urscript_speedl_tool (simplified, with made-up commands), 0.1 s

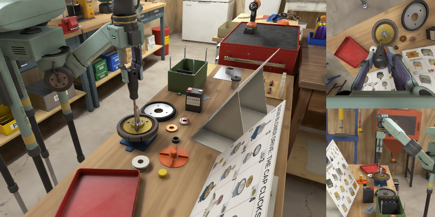R -102 286 661, 2 100 -1, 75 -1 66, 31. Base. Camera 570, -1 53 85, 100 2 0

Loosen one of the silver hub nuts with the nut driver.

speedl(in_tool([-0.005, -0.006, 0.000, -0.03, 0.04, -2.22]), a=5)
rq_move(208)
set_base([0.000, 0.000, 0.00])
